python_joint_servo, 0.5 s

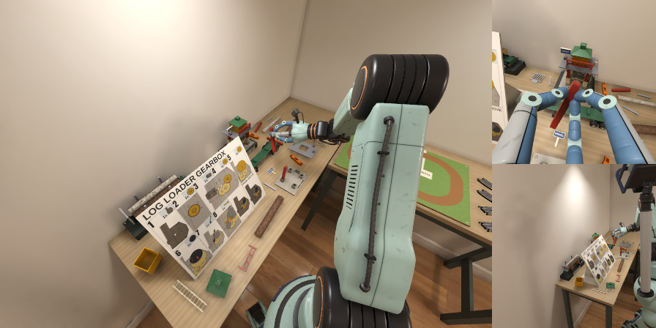R joints 43 36 103 89 67 -26, 542 -224 217, 77 50 -40, 36 -86 -37, 7, tips 0 -18 147, 6 5 145, -6 5 143. Torso joints 289. Base. Camera 41 174 719, 59 -31 -74, -46 -89 0
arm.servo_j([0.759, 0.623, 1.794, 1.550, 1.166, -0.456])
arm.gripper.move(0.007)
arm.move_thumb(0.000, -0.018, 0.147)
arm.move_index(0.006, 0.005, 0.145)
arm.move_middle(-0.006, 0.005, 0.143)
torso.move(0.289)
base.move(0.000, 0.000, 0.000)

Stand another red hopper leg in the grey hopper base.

arm.servo_j([0.905, 0.855, 1.823, 1.691, 1.441, -1.048])
arm.gripper.move(0.000)
arm.move_thumb(0.000, -0.005, 0.141)
arm.move_index(0.004, -0.004, 0.142)
arm.move_middle(-0.001, -0.003, 0.138)
